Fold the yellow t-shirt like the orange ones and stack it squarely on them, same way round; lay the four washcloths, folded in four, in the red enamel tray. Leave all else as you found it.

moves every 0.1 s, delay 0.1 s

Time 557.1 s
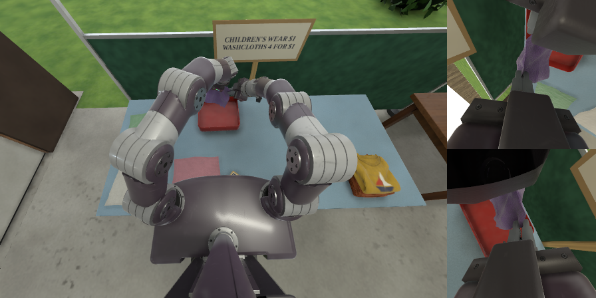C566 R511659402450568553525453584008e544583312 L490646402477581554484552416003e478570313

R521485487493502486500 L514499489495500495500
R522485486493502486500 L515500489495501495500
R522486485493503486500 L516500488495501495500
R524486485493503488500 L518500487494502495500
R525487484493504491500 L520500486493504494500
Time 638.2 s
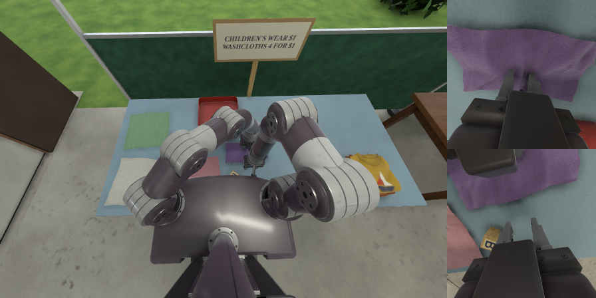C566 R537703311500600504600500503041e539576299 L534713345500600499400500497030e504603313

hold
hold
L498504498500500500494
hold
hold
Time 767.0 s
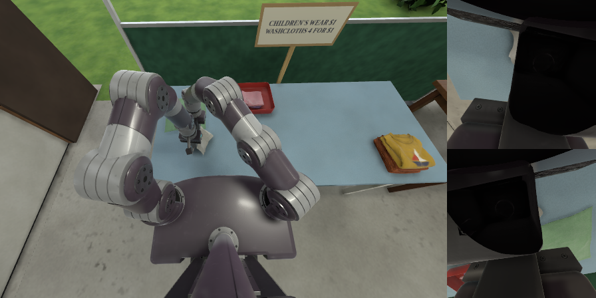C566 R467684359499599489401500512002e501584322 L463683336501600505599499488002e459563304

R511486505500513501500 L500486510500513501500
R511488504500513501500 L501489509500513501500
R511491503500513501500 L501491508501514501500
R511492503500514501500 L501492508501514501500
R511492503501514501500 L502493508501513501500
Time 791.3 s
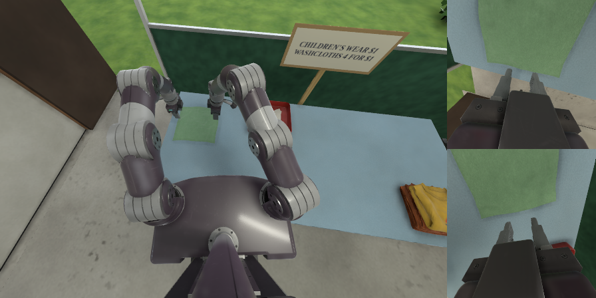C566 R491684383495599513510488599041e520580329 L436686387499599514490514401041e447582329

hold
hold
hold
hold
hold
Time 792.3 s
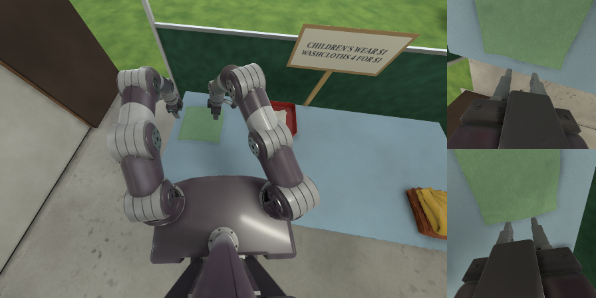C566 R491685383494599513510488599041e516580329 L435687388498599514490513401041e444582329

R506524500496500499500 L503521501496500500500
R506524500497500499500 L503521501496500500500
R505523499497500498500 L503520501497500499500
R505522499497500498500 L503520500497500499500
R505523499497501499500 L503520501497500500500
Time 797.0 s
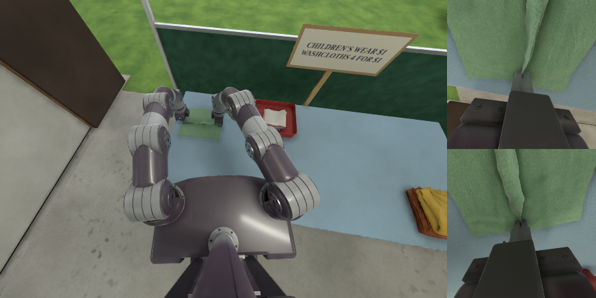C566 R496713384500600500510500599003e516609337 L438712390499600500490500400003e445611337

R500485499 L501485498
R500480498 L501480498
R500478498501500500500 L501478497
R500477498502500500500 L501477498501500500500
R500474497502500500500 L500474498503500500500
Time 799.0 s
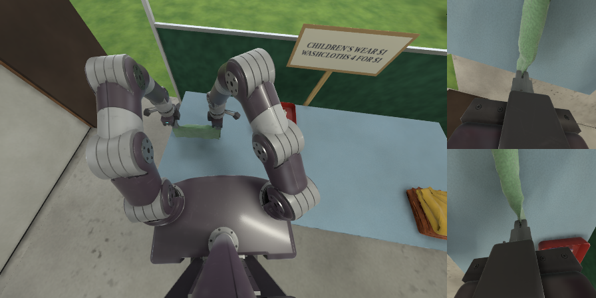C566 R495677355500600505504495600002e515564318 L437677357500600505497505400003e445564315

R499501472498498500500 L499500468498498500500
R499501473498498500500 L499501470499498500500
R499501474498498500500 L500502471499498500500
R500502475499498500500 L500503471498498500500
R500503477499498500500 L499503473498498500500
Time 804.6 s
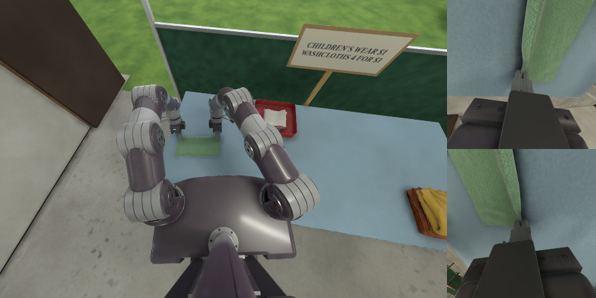C566 R493710360501595469497531595002e513605334 L436710358501595469503469405003e442600334

L500501499
hold
R501500499500500500513 L500501498500500500512
R501499495 L500500495
R500498491500500500515 L501498491500500500517
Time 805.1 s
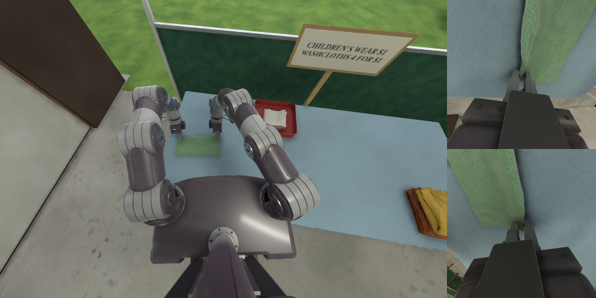C566 R493711360501595469497531595015e513606334 L436710358501595469503469405015e442601334

R500497491 L501496492
R501496495500500500504 L500495495500500500504
R501492499 L500492498
R500488501500500500504 L501488501499500500504
R500482504 L501482505
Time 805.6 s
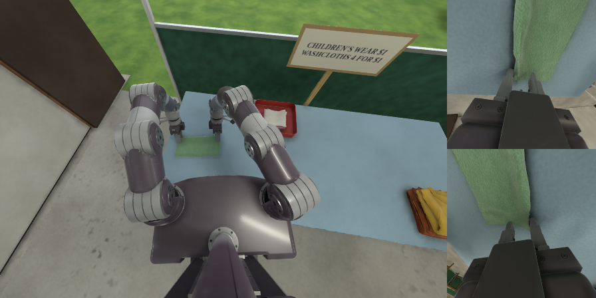C566 R493708357501595469497531595038e513602334 L436707356501595469503469405039e442597333

R500479507 L500479507
R501486505 L500486505
R501495501 L500495501
hold
hold
R497498502502493501500 L501499495503493501500
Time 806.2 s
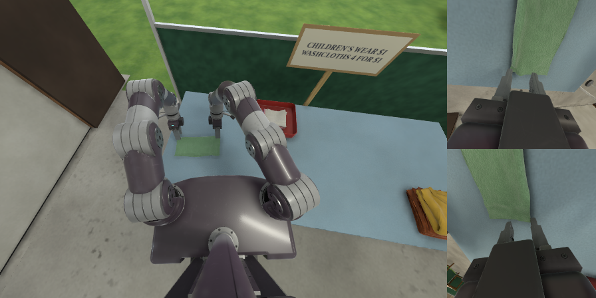C566 R493701360501595469497531595038e514597334 L436701358501595469503469405039e442593332

R494497506504486502500 L502497491505487503500
R492496507504484503500 L502496489505485504500
R491496505504484503500 L503497489505485503500
R491497505504484503500 L504498489505484503500
R491497504504484503503 L505498489505484503503
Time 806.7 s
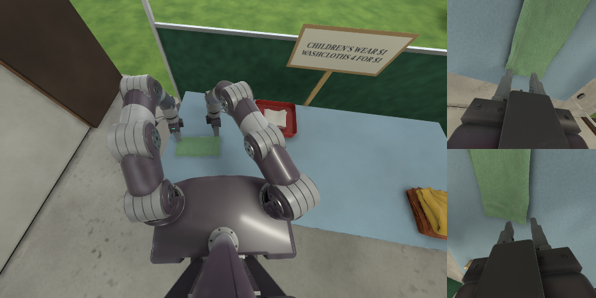C566 R490700363504597475475525593038e511597332 L436700354502597476524476406039e442587329

R491498503504484503500 L506499489505485503500
R491498502504483503500 L506499489505485503500
R490499502504484504500 L506499488505485503500
R490499501504484504500 L507499488505485503500
R491499501504484503500 L508500488505485503500
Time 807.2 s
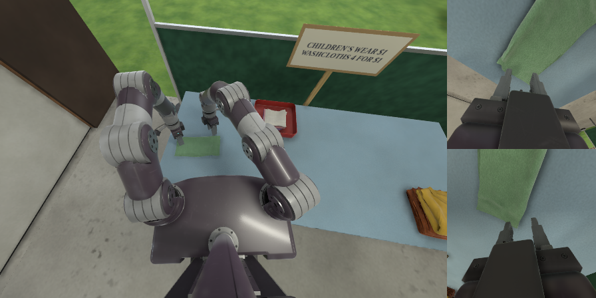C566 R485699365504598483447517583041e508596330 L439699349502599486551487415042e443581325

R491499500504484503500 L508500488505485503500
R490500500503484503500 L508500488504484502500
R490500499502484502500 L509501488502483501500
R490501498502484502500 L510502488501483501500
R490502497501485502500 L510502488501484501500
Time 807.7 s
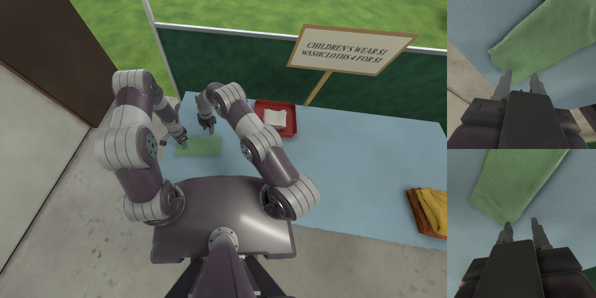C566 R479699365503599489424509564041e505595329 L443699343500600494574496433042e446577322

R490502495501485502500 L512502487501484500500
R489503493501484502500 L513503487501484500500
R488504492501484502500 L514504487501483501500
R489504491501484502500 L515505486501483501500
R489505490501484502500 L516505487502483500500
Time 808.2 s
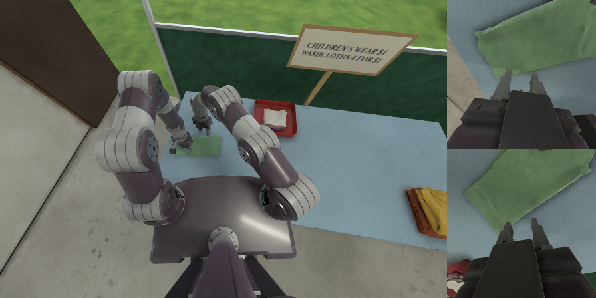C566 R473700363502600492408505539041e502596326 L450701336500600496591498459042e451576321

R489505488501484502500 L516506486502484500500
R488506487502485502500 L517506486501484500500
R488506487502484501500 L518506486501484500500
R488506487501484502500 L519507486501483501500
R488506487501485502500 L518507488501484501500
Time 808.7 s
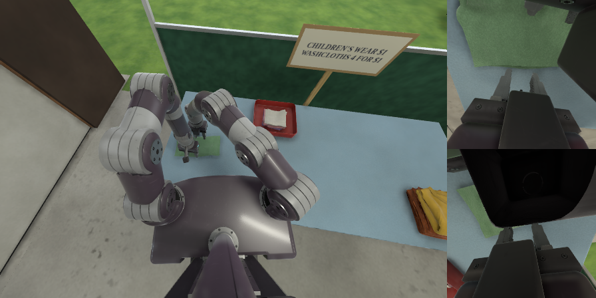C566 R467703357502600495401502510041e497596323 L458704329500600499599500488042e458578320

R493504492501491501500 L511504493501491500500
R498502496
hold
R500500499 L500500500500500500500
hold
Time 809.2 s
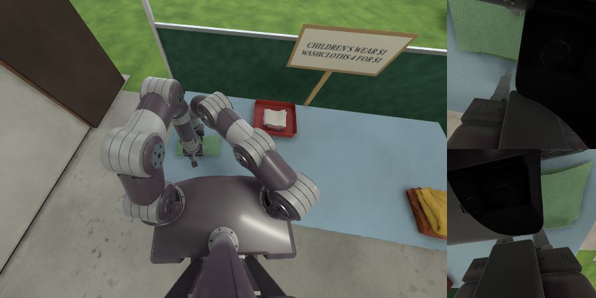C566 R464705354501600496400501496041e495597321 L463706326500600500600500503042e463580318

hold
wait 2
L501500500
hold
L501500500
hold
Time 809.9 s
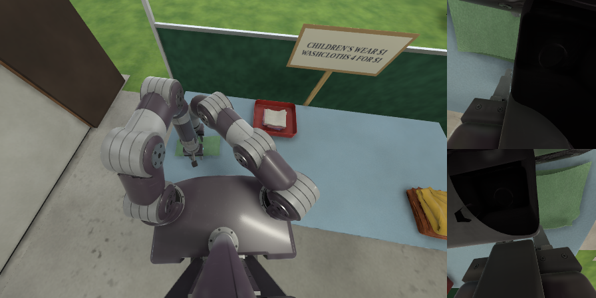C566 R464705353501600496400500496041e495597321 L463706326500600500600500503042e463580318

hold
hold
R500506499
R500512499
R500514499
R500512499
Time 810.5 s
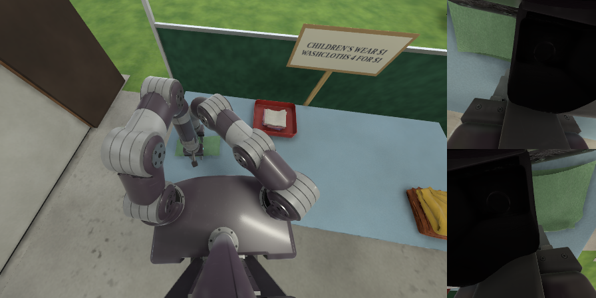C566 R464708353501600496400501496041e495599321 L463706326500600500600500503042e463580319

R501510499
R501509499
R500507500
R500507499
hold
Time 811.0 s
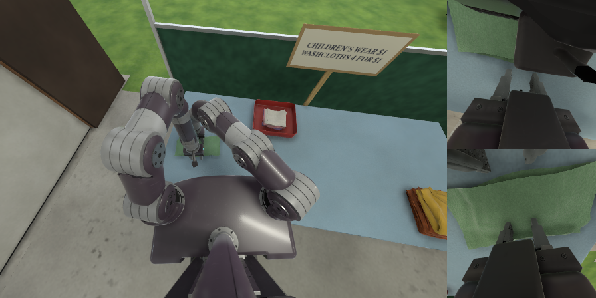C566 R464712354501600496400500496041e494603322 L463706327500600500600500503042e463580319

hold
R501506499500500500500
hold
hold
R501506500499500500495
R501506500499500500490
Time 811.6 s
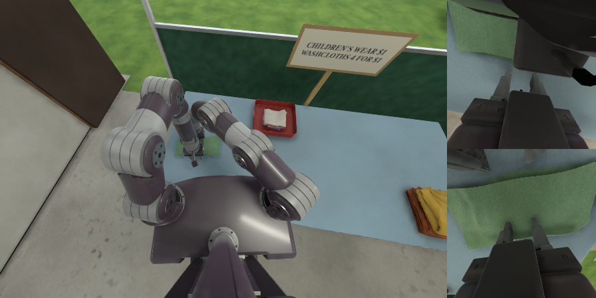C565 R464712354501600497400500496041e494603322 L463706327500600500600500503042e463580319

R501506500
R501506500500500500497
hold
R501506500499500500495
R501506501
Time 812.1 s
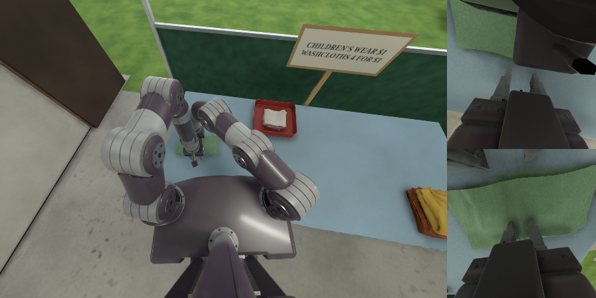C565 R463712354501600497400500496030e494603322 L463706327500600500600500503042e463580319

R501506501499500500496
hold
R502506500500500500495
hold
R501506500499500500496
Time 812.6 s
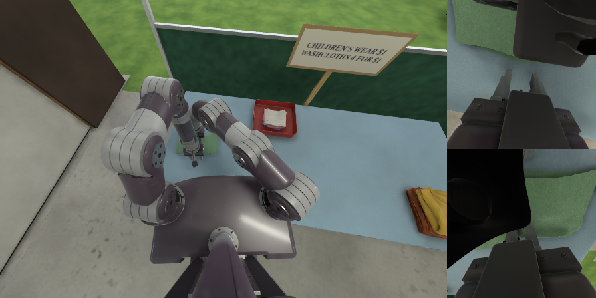C565 R463712355500600497400500496017e494604322 L463706327500600500600500503042e463580319

R501506501
R501506501500500500493
R501507501500500500493
R502506501
hold
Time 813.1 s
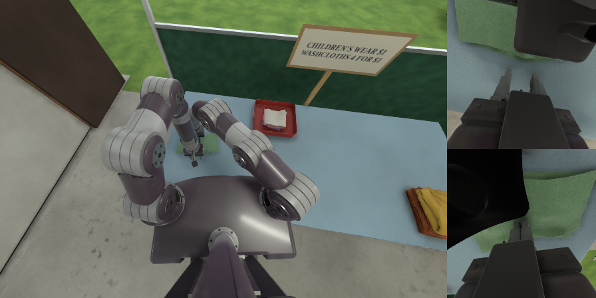C565 R463712356500600497400500496006e494605323 L463706327500600500600500503042e463580319

hold
hold
R501504499499500500500 L500501502
R501502499498500500500 L499502504499500500500
R501500499498500500500 L499503505
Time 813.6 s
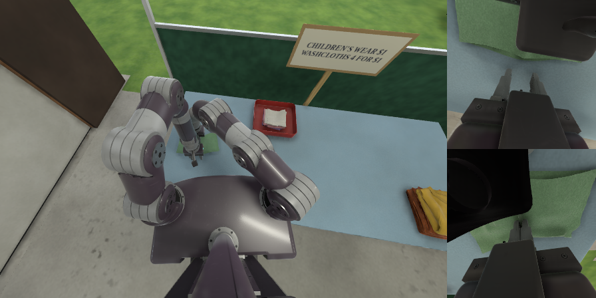C565 R463712356500600496400500496005e495605323 L463706327500600500600500503042e463580319

R501499499497500500500 L499503505
R501499499496500499500 L499504506
R501499500494500499495 L499505506499500500500
R501499500493500500500 L499505508
R501499499493500500500 L499505508
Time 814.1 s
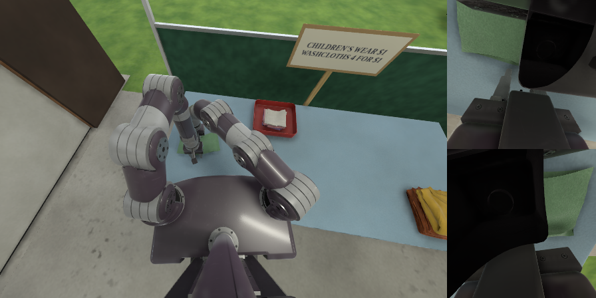C566 R464712356501599488400501496002e496607323 L462708330500600498600500503042e462581323

R500499499496500500500 L500503505
hold
hold
L500500500
hold
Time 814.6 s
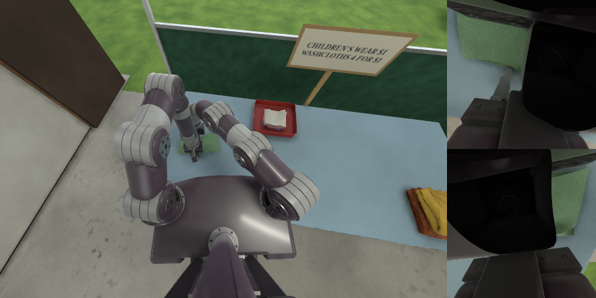C566 R464711356501599483400500496002e497610325 L462709332500600498600500503042e462583326

hold
hold
L500503500
L500505501
L500506501
L500506501
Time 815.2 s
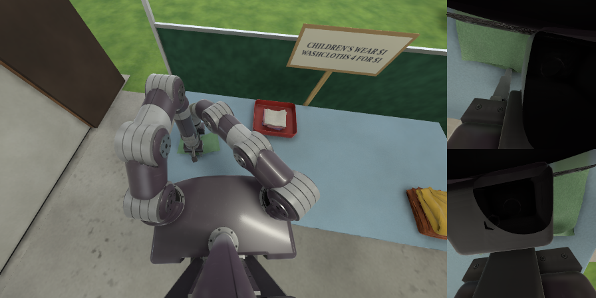C566 R464711356501599483400500496002e497610324 L462711333500600498600500503042e462584326

L500507500
L500507500
L500507500
L500507500499500500500
hold
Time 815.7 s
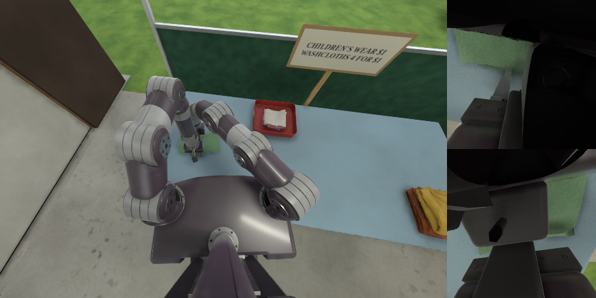C565 R464711356501599484400500496002e497610325 L462712334500600499600500503041e461586327

hold
L500507500500500501494
hold
L500507499499500500500
hold
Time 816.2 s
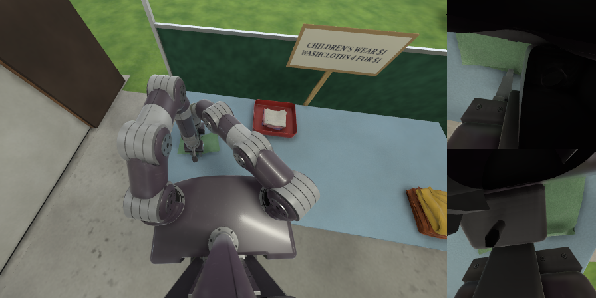C565 R464711356501599483400500496002e497610325 L462712334499600499600501503036e462585328

L500507499499500500497
hold
L500507499499499500494
hold
L499507498499500500497
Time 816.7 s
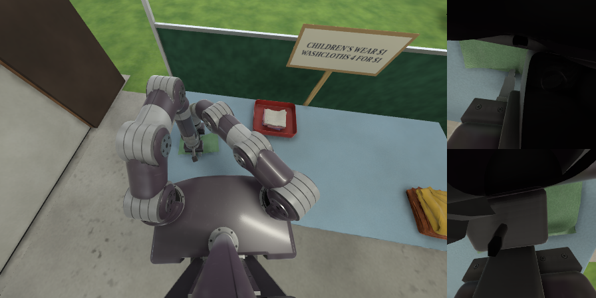C565 R464711356501599483400500496002e497610325 L462712334500600499600500504028e461585327

hold
L500507498499500501494
hold
L500507498499500500497
hold
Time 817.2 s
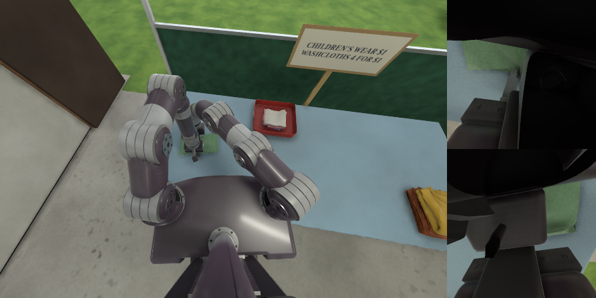C566 R464711356501599483400500496002e497610325 L462712334499600499600501503018e462585328

L499507498499500500494
hold
L500507498499500500493
L500507498499500500494
hold
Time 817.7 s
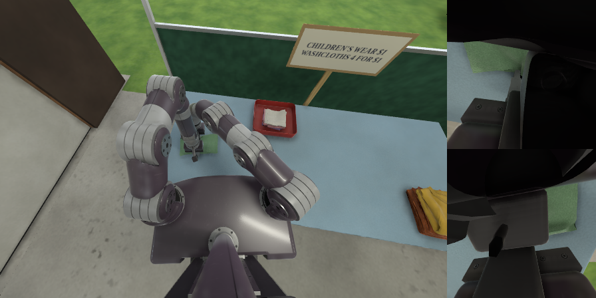C565 R464711356501599483400500496002e497610325 L462712334500600499600500503008e462585328

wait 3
L500505498
R500500501 L500502498
R500499501 L501499498500500500500
R500497500 L501497498
R500496500 L501494498501500500500
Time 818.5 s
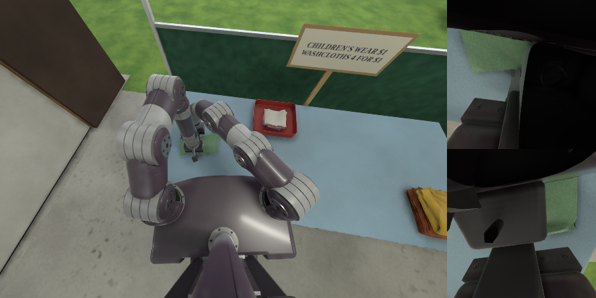C566 R464711356501599483400500496002e497610324 L462711334500600499600500503008e462585327

R500494500501500500500 L501492499
R501492501 L501491499501500500500
R501491501501500500500 L501491499502500500500
R501495501501500500500
hold
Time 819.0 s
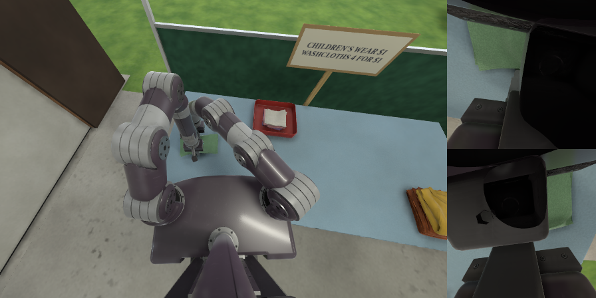C566 R464707357501599484400500496002e497607324 L462707334500600502600500503008e462581325

R500500500 L500500498
hold
R500498500 L500499498
R500491500 L501491499
R500482501501500500500 L501482500501500500500
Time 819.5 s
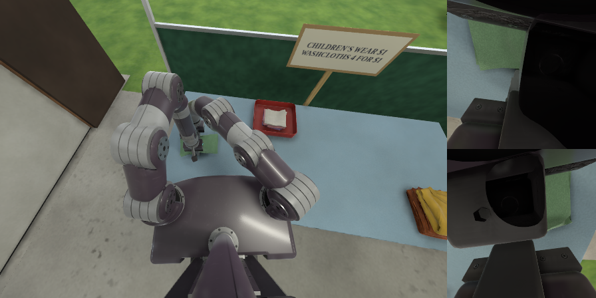C566 R464707357501599484400501496002e497606324 L462706334500600502600500503008e462580324

R501478501 L501478500
R502477501501500500500 L502478500501500500500
R502478502501501500500 L502480501501500500500
R502479502501502500500 L501480502501502500500
R503479502501505500500e501490499 L501480503500506500500e500480501
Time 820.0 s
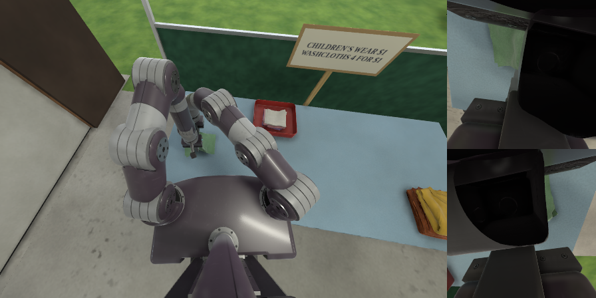C566 R464695357501599486400500497002e498596323 L463695335500600505600500503008e462570322

R505479503501508500500 L501480504500509500500
R508480504500510500500 L501482504500510500500
R510480504500511500500 L501481505500510500500
R511480505500511500500 L500481506500510501500
R511483505500509500500 L500483507500509501500
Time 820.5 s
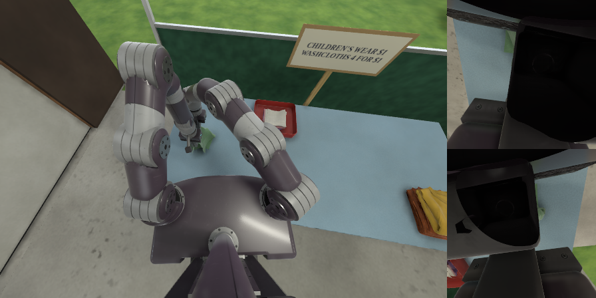C566 R467685360498599487401500513002e502588323 L463684338501600505599499486007e461560319

R508490503500506500500e505487503 L501490504500506500500e499494494
R503496500 L501497501
L500500499
hold
L500500499500500500495
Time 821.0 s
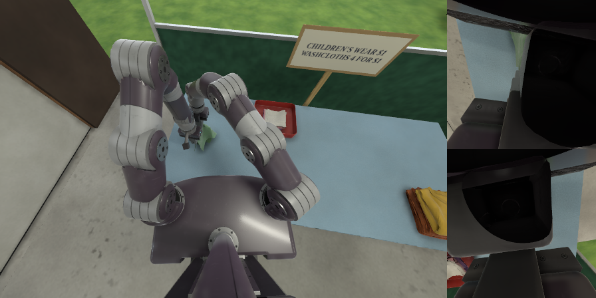C566 R470681361498599487402500521002e504583323 L463681339501600504598500479004e461557317

hold
hold
hold
hold
hold
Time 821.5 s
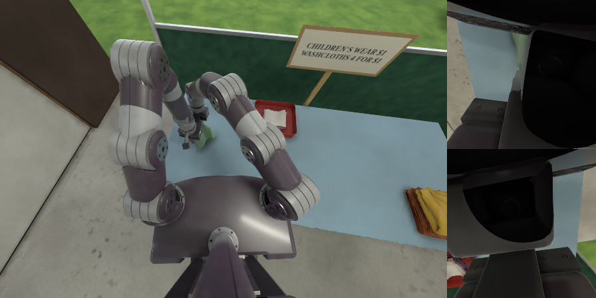C566 R470681361498599487402500520002e504583323 L463681339501600504598500479002e460557317

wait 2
R501500500500500500513
R501499500
R500498500500500500528
R500498499
R501498499500501500503
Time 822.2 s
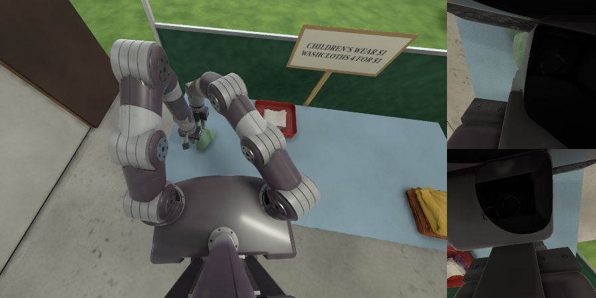C566 R470681361498599487402500520030e504583323 L463681339501600504598500479002e460557317

R505496499502505499500
R510495499503510498500 L501499500
R517494498503512498500 L501497499
R522493498504512498505 L500496499
R524494498504513497500 L500496499
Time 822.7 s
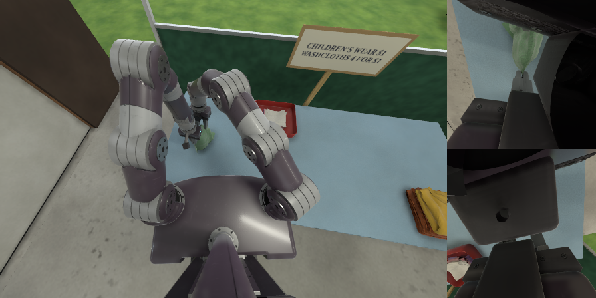C566 R474679361498600490405501532033e506578322 L463681339501600504598499479002e461557316

R523497497503513497500 L500496500
R521499497502514498500 L500494501500499501500
R520500496501514499500 L500493501500498501500
R519501495501515500500 L501492502501497500500
R518502494501516500503 L501490504501497500500
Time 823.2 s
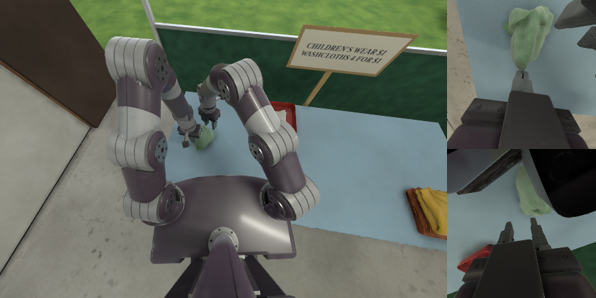C566 R486677360500600496416502555038e511570321 L463678340501600504598500480002e460555314

R517503494501516499500 L501489507
R517504494501515499500 L501488509500498500500
R517505494501515499500 L500488510501497500500
R516505494501516500500 L500488511501497500500
R514505494501516500500 L501489512501498500500
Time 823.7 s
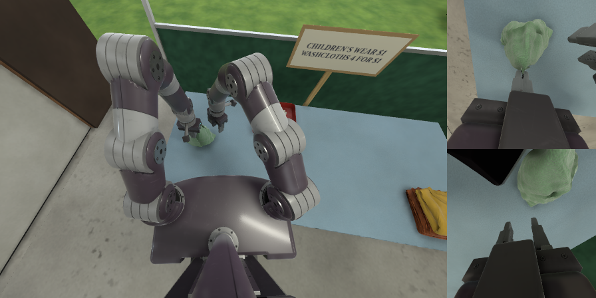C566 R495679357500600498435501576041e516567320 L464672344501600506599500485002e460551311

R513505494501515499500 L501490513501498500500
R511505494501515499500 L501492514501497500500
R509506495502515500500 L501494515501497500500
R508507495501514500500 L501496518502498500500
R507507496500513500500 L501497523504498499500
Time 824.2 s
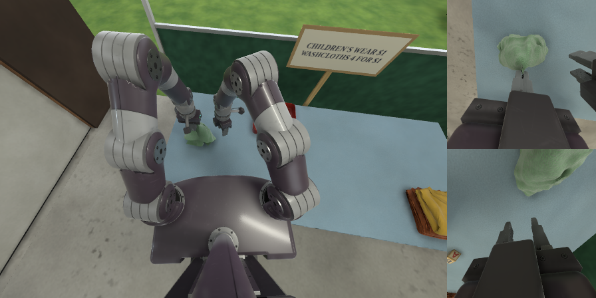C566 R501682354500600500460500592041e518566320 L464667351501600507599500489002e460551311

R507509496500511500500 L502498529504498499500
R506510496500511500500 L502499533504498499500
R505510496500512500500 L502499537505498500500
R504510497500512500500 L502498538505498500500
R503509497500511500500 L502499536505499499500
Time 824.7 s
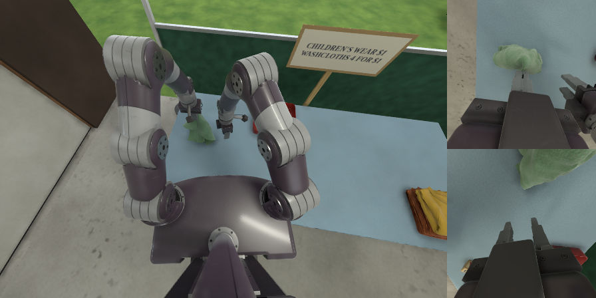C566 R504687352500600500482500598041e519568322 L464666368501599513600500493002e459555316

R503507498500511500500 L502500534505499499500
R501505498500508500500 L502502530505499500500
R500504499500505500500 L501506528505499500500
R500504499500503500500 L501512526504500500500
R500503499500502500500 L501517526504500499500
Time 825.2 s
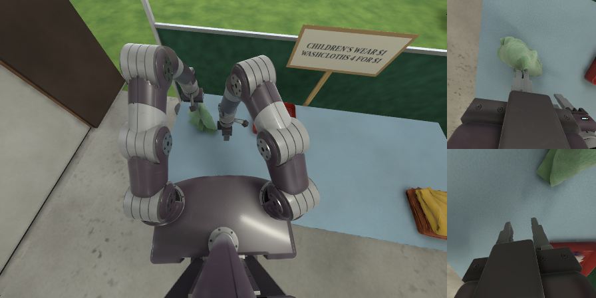C566 R505690352500600500498500600041e519571323 L465667385502598521600499495002e460563323

R500503499500502500500 L501521524505500499500
R500502499500503500500 L501523523505500500500
R501502499500503500500 L501525520504500500500
R501502499500503500500 L501526518504500500500
R500503499500503500500 L501526516
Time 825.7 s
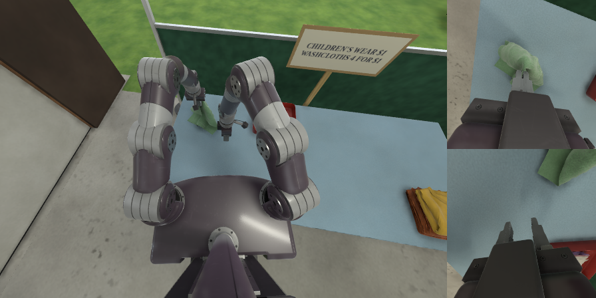C566 R505692352500600500503500600041e518572324 L466678398502596526600499494002e460577331

R499502499501504500500 L501526514503500500500
R499502499501504500500 L501528512
R499502499500504500500 L501531511
R499502499500504500500 L501534509
R499501500500504500500 L500533507
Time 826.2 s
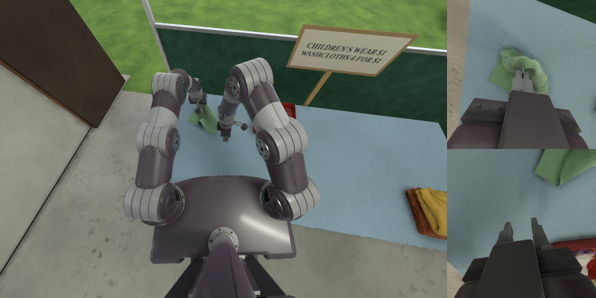C566 R505693352501600501510499599041e518573324 L466693406502595530600499494002e461593337

L500521504
R500500499
L500500499501500500500
hold
hold
